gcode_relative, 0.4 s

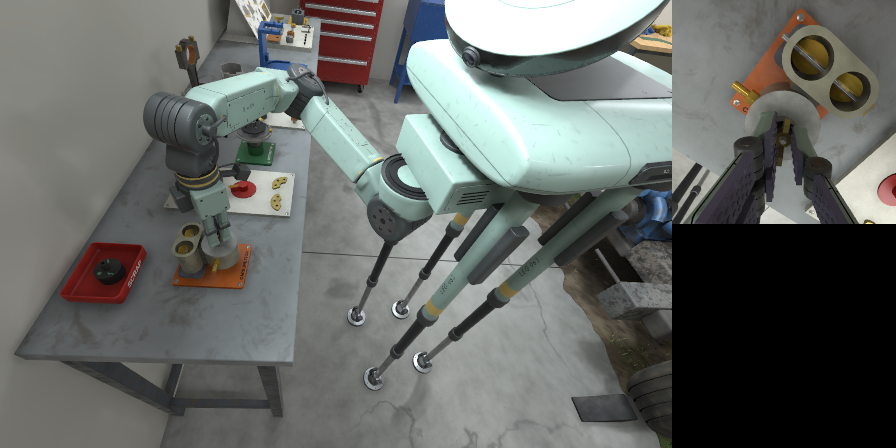R 614 -17 1004, 0 0 -100, 42 -91 0, 11. Base. Camera 529 386 1500, -24 -60 -77, -96 25 11

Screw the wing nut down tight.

G91 G1 X0.0 Y0.0 Z0.0 A-0.1 B0.0 C-42.4 S0.0
